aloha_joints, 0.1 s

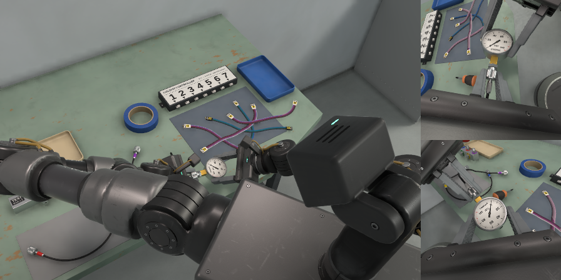R joints 73 -19 -118 58 -9 17 -116, 437 315 97, -18 81 -55, 94 31 16, 62. L joints -15 78 -32 135 0 -41 -148, 384 370 98, 68 -18 -72, -62 -66 -42, 19. Torso joints 798. Camera -242 99 1124, 58 21 -78, 41 -91 6
[-0.268, 1.355, -0.564, 2.355, -0.006, -0.720, -2.586, 0.17, 1.272, -0.323, -2.061, 1.004, -0.155, 0.303, -2.026, 0.56, 0.798]

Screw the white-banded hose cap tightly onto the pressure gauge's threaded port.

[-0.285, 1.344, -0.563, 2.358, 0.027, -0.726, -2.625, 0.28, 1.269, -0.323, -2.051, 1.007, -0.156, 0.291, -2.011, 0.47, 0.798]
